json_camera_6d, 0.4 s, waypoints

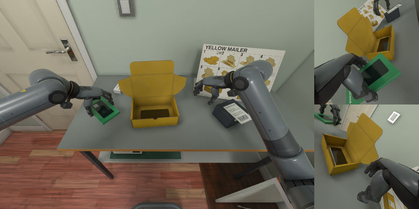R 216 -35 584, -7 63 77, -63 -63 45, 60, tips 17 9 124, 27 85 125, 6 85 125, -16 85 121. L -258 15 575, 0 67 74, -68 54 -49, 83, tips 17 1 124, 28 -98 125, 6 -98 125, -13 -42 56. Base. Head 0 47. Camera 555, 0 -68 -73
{"right": {"position": [0.216, -0.035, 0.584], "rotation": [-0.776, 0.453, -0.440, -0.627, -0.633, 0.455], "gripper": 0.060, "thumb": [0.017, 0.009, 0.124], "index": [0.027, 0.085, 0.125], "middle": [0.006, 0.085, 0.125], "ring": [-0.016, 0.085, 0.121]}, "left": {"position": [-0.258, 0.015, 0.575], "rotation": [0.730, 0.503, -0.463, -0.684, 0.540, -0.491], "gripper": 0.083, "thumb": [0.017, 0.001, 0.124], "index": [0.028, -0.098, 0.125], "middle": [0.006, -0.098, 0.125], "ring": [-0.013, -0.042, 0.056]}, "base": [0.000, 0.000, 0.000], "head": [0.000, 0.820]}

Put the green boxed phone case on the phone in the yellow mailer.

{"right": {"position": [0.216, -0.035, 0.584], "rotation": [-0.776, 0.453, -0.439, -0.627, -0.633, 0.455], "gripper": 0.060, "thumb": [0.016, 0.008, 0.124], "index": [0.027, 0.085, 0.125], "middle": [0.006, 0.085, 0.125], "ring": [-0.016, 0.085, 0.121]}, "left": {"position": [-0.174, 0.005, 0.582], "rotation": [0.954, 0.227, -0.197, -0.301, 0.707, -0.640], "gripper": 0.068, "thumb": [0.018, -0.013, 0.125], "index": [0.027, -0.090, 0.126], "middle": [0.006, -0.093, 0.125], "ring": [-0.013, -0.042, 0.056]}, "base": [0.000, 0.000, 0.000], "head": [-0.001, 0.820]}
